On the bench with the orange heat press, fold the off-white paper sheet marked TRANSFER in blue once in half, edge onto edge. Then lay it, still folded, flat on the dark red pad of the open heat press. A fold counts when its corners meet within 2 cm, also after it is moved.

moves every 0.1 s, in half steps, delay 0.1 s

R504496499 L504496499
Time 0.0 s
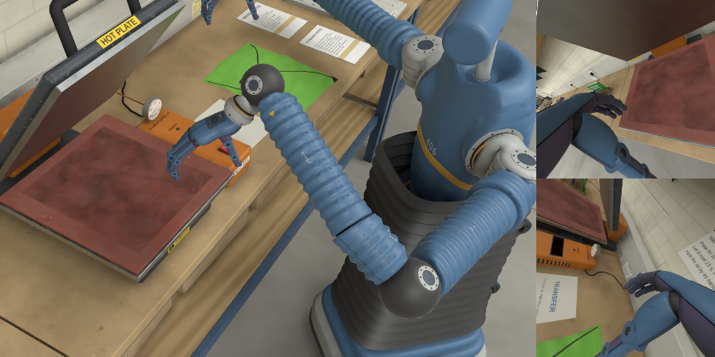C542 R503753691500600500404500472116t515473639i523611642m506611642r489611637e575770787 L495751531500600500596500528116t515527639i523389642m506389642r490388637e596752458

L504498499
R502496498
R502498498e502494502 L502498498e500500502
Re509488504 L502498498e500494502
Re513484505 Le502490500
Re514482507 Le502492502
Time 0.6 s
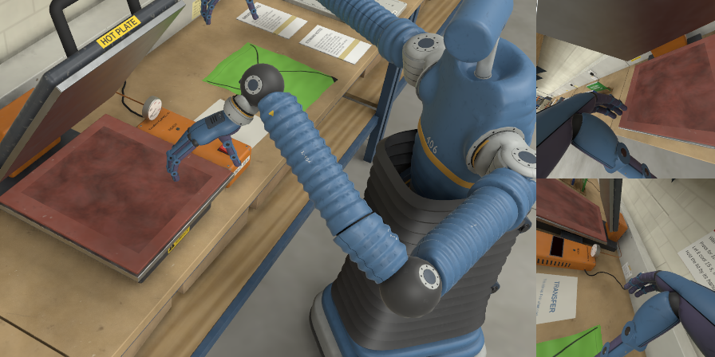C542 R503753691500600500404500472116t515473639i523611642m506611642r489611637e576767787 L495751531500600500596500528116t515527639i523389642m506389642r490388637e597750458

Re514478507 Le502492502
Re516476509 Le504488501
Re518472508 Le506486501
Re520466510 Le508482500
Re523464512 Le506480501
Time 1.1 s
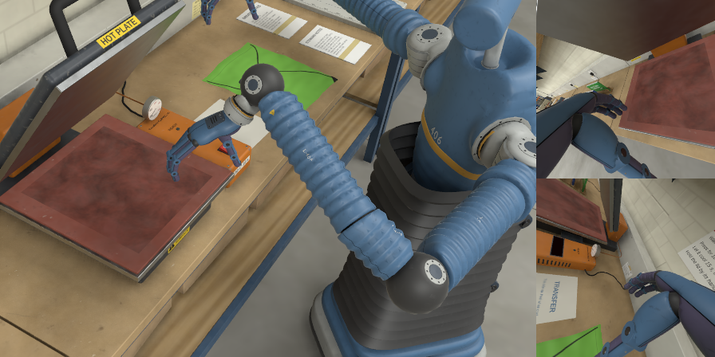C542 R503753691500600500404500472116t515473639i523611642m506611642r489612637e582759790 L495751532500600500596500528116t515527639i523389642m506389642r490388637e599746457

Re520464510 Le508484498
R502500498e518466508 L502500498e506482501
R502498498e518462508 Le508480500
Re520456510 Le508476500
Re518458508 Le508478500
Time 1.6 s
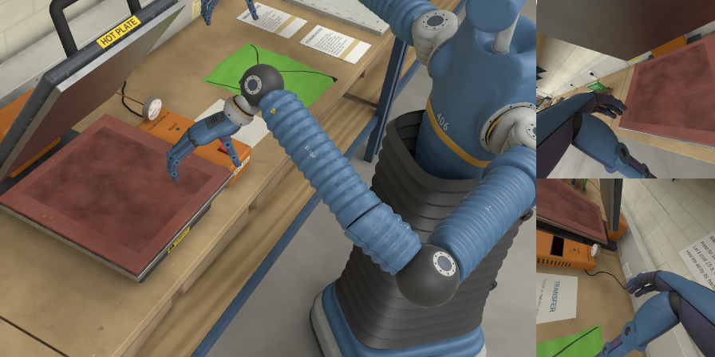C542 R503754691500600500404500472116t515473639i523611642m506611642r489612637e586751792 L495752531500600500596500528116t515527639i523389642m506389642r490388637e602741457

Re516460507 Le506480501
Re513462505 Le504480501
Re511468504 Le504484501
Re511466504 Le504482501
Re511460506 L504494497e507476503
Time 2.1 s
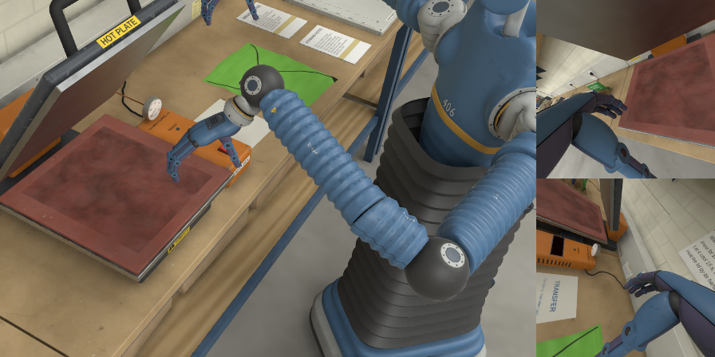C542 R503754691501600500404501472116t515473639i523611642m506611642r489612637e592738795 L495752532500600500596500528116t515527639i523389642m506389642r490388637e605733456

Re511458506 Le506478501
Re509462504 Le504478501
Re507468503 Le502482502
R502496498e504472501 L502498498e502484502
Re504468501 Le501482504
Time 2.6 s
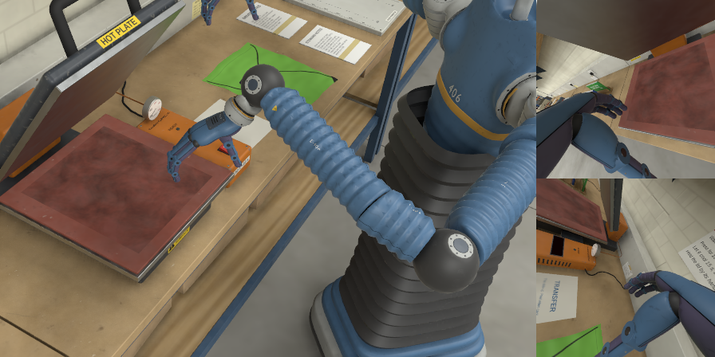C542 R503754691501600500404500472116t515473639i523611642m506611642r489612637e595730796 L495752531500600500596500528116t515527639i523389642m506389642r490388637e607728456

R504494499e507462503 L502494500e504476501
Re507460503 Le502476502
R504496499e504468501 Le502482502
Re500476500 Le502486502
Re500480500 Le500488502
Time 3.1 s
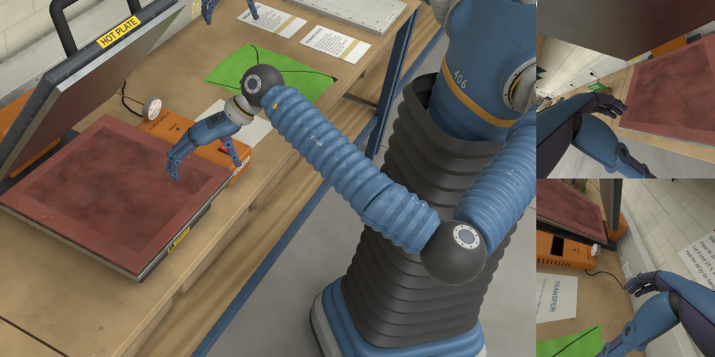C542 R503753691500600500404500472116t515473639i523611642m506611642r489612637e597718797 L495751532500600500596500528116t515527639i523389642m506389642r490388637e608721455

Re500486498 Le498494502
L504496499
R504492497e498494498 Le496496503
hold
hold
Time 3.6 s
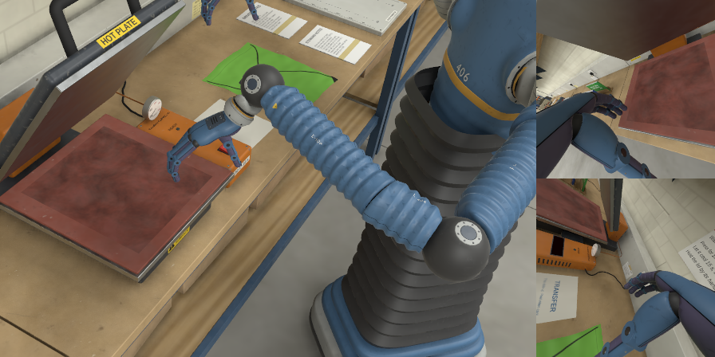C542 R503754691500600500404500472116t515473639i523611642m506611642r489612637e598716797 L495752532500600500596500528116t515527639i523389642m506389642r490388637e609720455

hold
hold
hold
Rt503502501i500502500
Rt526519505i501513496m500508500r500502500
Rt562556496i502523490m499522498r498514497
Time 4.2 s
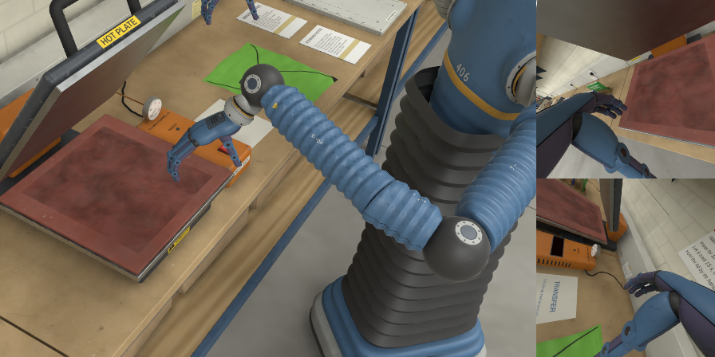C542 R503753691500600500404500472116t522477640i523615642m506613642r489612637e598715797 L495752532500600500596500528116t515527639i523389642m506389642r490388637e609720455

Rt570592473i503537478m499542490r496532490
Rt536612450i503535475m498545482r494540482
R502496500t487596449m499533482r495531483
Ri501512489m499516488r496519485
Rt482519490i499502498m500505495
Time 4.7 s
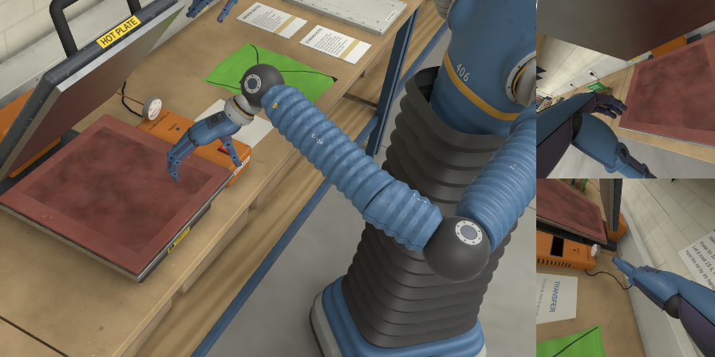C542 R503753691500600500404500472033t572614586i527658613m504667623r483658617e598715797 L495751532500600500596500528116t515527639i523389642m506389642r490388637e609720455

Rt494497504i493482517m499481513r499497502
Rt495478513i488439536m499427525r502451526
Rt483461515i489407532m501379491r507391510
Rt469448506i495407512m503392448r509384462
Rt463450494i500442497m502442441r507424432
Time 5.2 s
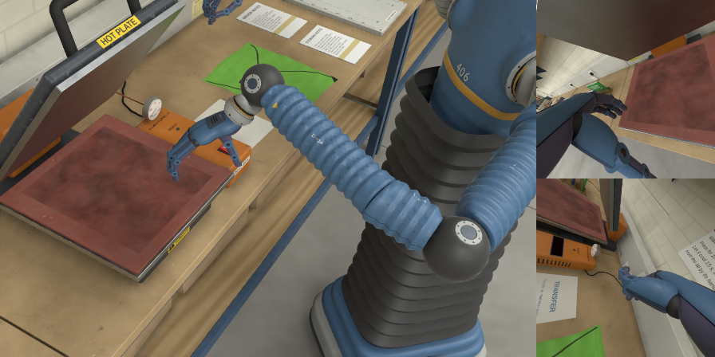C542 R503753691500600500404500472000t550581600i514569649m505548619r488554625e598715797 L495751532500600500596500528116t515527639i523389642m506389642r490388637e609720455

Rt475469492r503476451
Rt489486493i501492497r501497485
Rt495494498m500499497r500500494
R501500496500502500500m500499497 L514502507500506502500
R498514488499508496500m500499497r500501495 L545520527501520504500
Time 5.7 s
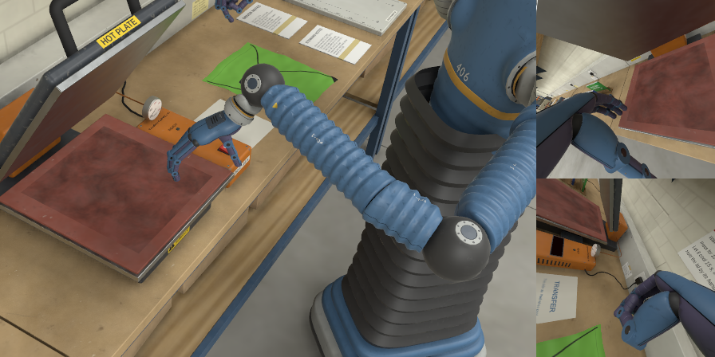C542 R503753691500600500404500473000t524549591i516543643m506534585r491531574e598715797 L495751532500600500596500527116t515527639i523389642m506389642r490388637e609720455

R494526483499514494500m500499497 L571538544501532504500
R492532479501516494500m500500497 L580544553503536504500e540528477
R490532480501516494500 L579542555503536504500e537524480
R490532482500516492500 L579542553503536505500e537526482
R492532481498516492500 L581546555503536504500
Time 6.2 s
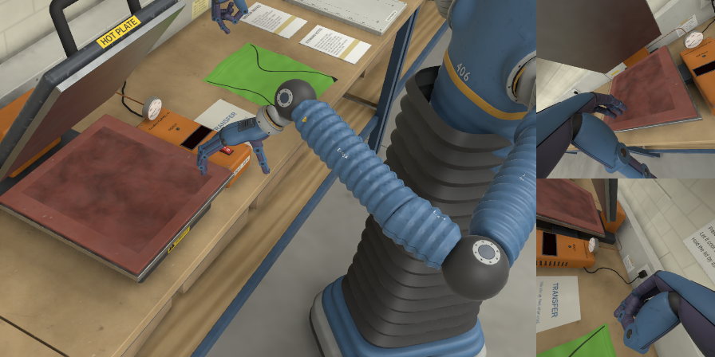C542 R501763686507600499401507486000t522547591i516542642m506534581r491532571e589722793 L515764546496600501600504495116t515527639i523389642m506389642r490388637e620727449

R492530481499516494500 L580542553503536504500
R492532481501516494500 L579542555503538504500
R492532481500514492500 L579542553503536505500e531526490
R492532481498514492500 L579544553503536505500e529522490
R490532482499516494500 L579544553503536504500
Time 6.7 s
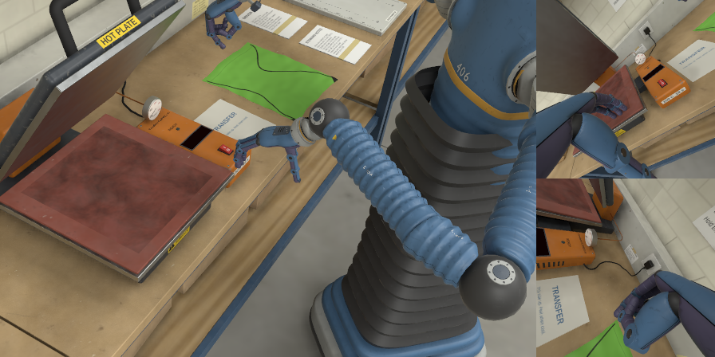C542 R498771682513599496401513499000t522547591i516542642m506534581r491532571e583728788 L533774559492600504593509465116t515527639i523389642m506389642r490388637e627733446

R492532481501516494500 L579544553501536504500
R492530479501516494500 L579544553501536504500
R490532482499516494500 L579544553503536504500
R492532481499516494500 L576548551505534503500e513524501
R492532481500516492500 L568554551505530505500
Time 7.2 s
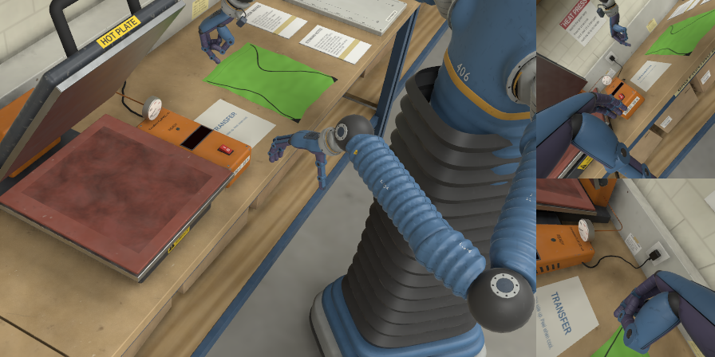C542 R495781677519598493403520513000t522547591i516542642m506534581r491532571e577734782 L554787574490599508576513437116t515527639i523389642m506389642r490388637e633740445

R492532481500514492500 L555564548506522509500
R490532482499514494500 L544574544510514510500
R490532482499516494500 L535580540512508510500
R492532481501516494500 L531582539512504510500
R492532481501516494500 L526582537512502510500
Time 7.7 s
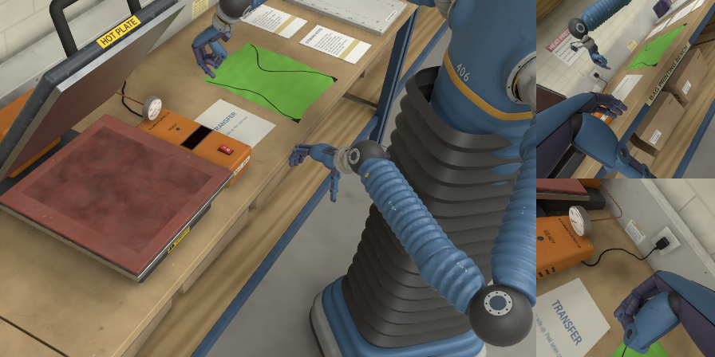C542 R492792672525596489408527528000t522547591i516542642m506534581r491532571e570742775 L566809588484597519564525427116t515527639i523389642m506389642r490388637e640759448

R492532481498516492500 L526582537512502510500
R492532481498516492500 L526582537513504512500e538576527
R492530481499516494500 L526584537513504512500e543574528
R492532481501516494500 L529584539513502512500e546578533
R492532483501514494500 L529582539513502512500e551578536
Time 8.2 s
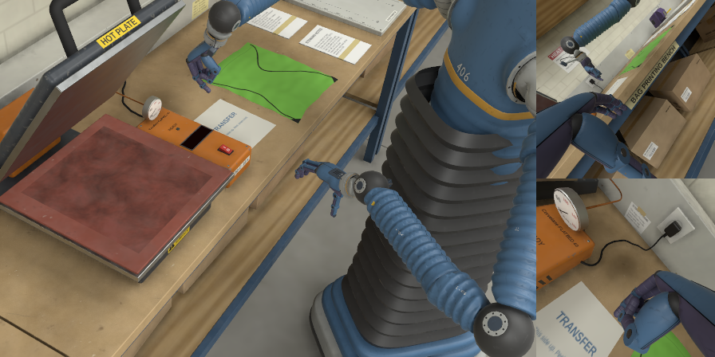C542 R490801667529594484415534541000t522547591i516542642m506534581r491532571e565749768 L572831599475592530559539429116t515527639i523389642m506389642r490388637e651779455

R492534481498514492500 L526584537513504512500e555578540
R493526485499514494500 L523570532510502508500
R498514490 L514538518505500505500
hold
hold
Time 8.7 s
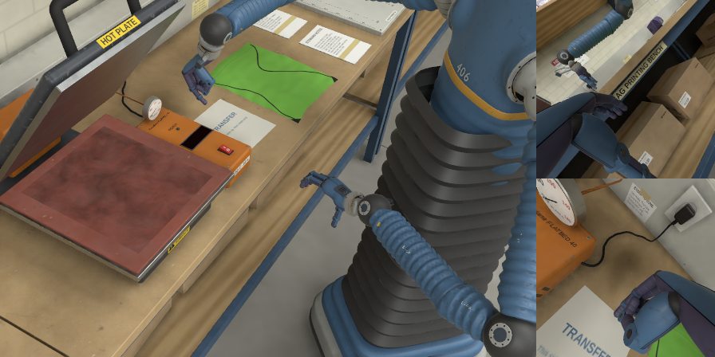C542 R488807664532593480421537548000t522547591i516542642m506534581r491532571e563753764 L576846605470588537555547431116t515527639i523389642m506389642r490388637e661793462

hold
hold
R502494500
R504490499 L504494497
hold
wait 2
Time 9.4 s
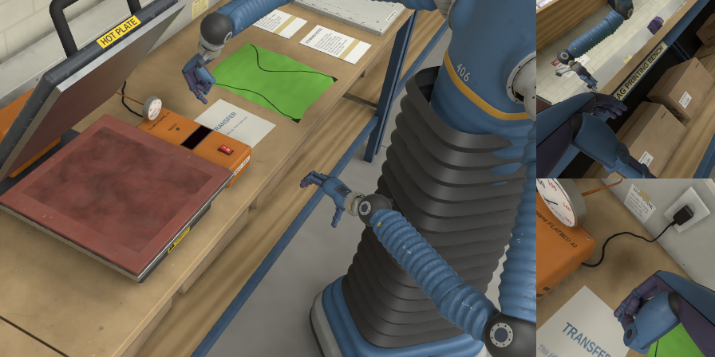C542 R488806664532593481421537548000t522547591i516542642m506534581r491532571e563752764 L577845605470588537555547431116t515527639i523389642m506389642r490388637e661792462

Lt501500500i500499500
Lt518487504i501490497m500495500r500499500
Lt556452499i502476490m500478498r499488498
Lt571414479i503465480m499464493r497477494
Lt547389453i503466477m498449478r495466488
Lt498400447i502476481m498466483r494463479
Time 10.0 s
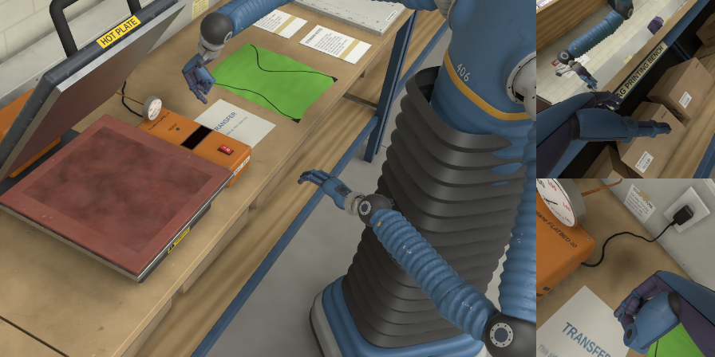C542 R488806664532593481421537548000t522547591i516542642m506534581r491532571e563752764 L577845605470588537555547431078t592445620i526354624m505350634r487365632e661792462

Lt476438465i501487488m499481486r495476484
Lt478475487i500494494m500493493r497486488
Lt490493497i500497497m500495495r499495495
R504502497 Lt492495498r500497497
R510520500
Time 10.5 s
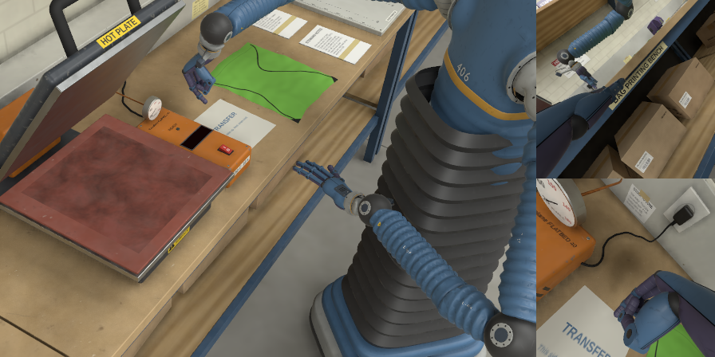C542 R488807664532593481421537548000t522547591i516542642m506534581r491532571e563752764 L577845605470588537555547431034t566382585i527339611m504328618r482337613e661792462

R516538501
R513536501
R506526501
R504520499
R504516497
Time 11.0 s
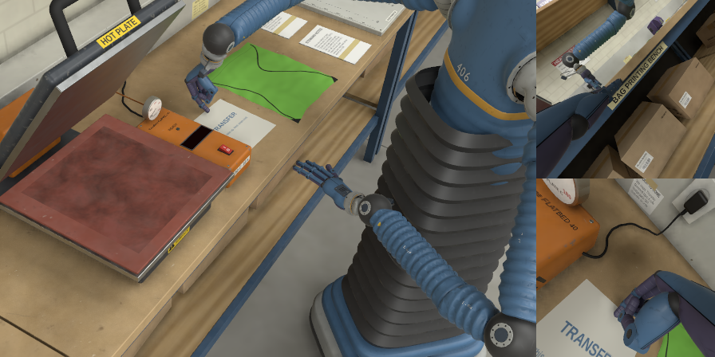C542 R490816664532593481421537548000t522547591i516541642m506534581r491532571e565755765 L577845605470588537555547431031t562380584i527339611m504328618r482337612e661792462

R502508498
hold
Ri499505502
Ri498506503
R509502496i498507503
R524502487499500496500 L504496499
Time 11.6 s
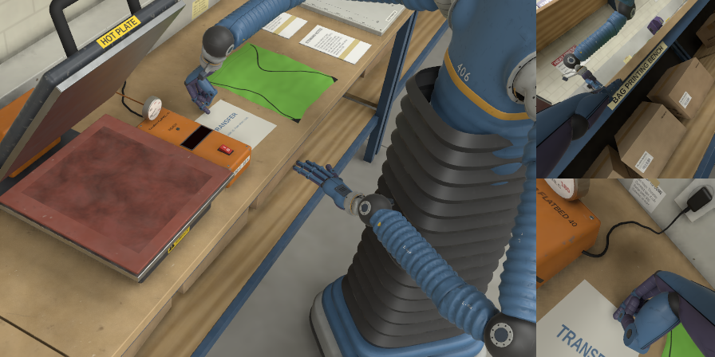C542 R490817664531593480421537548000t522547591i516538640m506534581r491532571e565755765 L577845605470588537555547431031t562380584i527339611m504328618r482337612e661792462

R540502477496500493500i498508504 L506496499
R547502472496500493500i498509504 L506496499
R548502474496500493500i498510504 L506496499
R548502474496498491500i498510504 L506496499
R547502472496498491500i497510505 L506496499
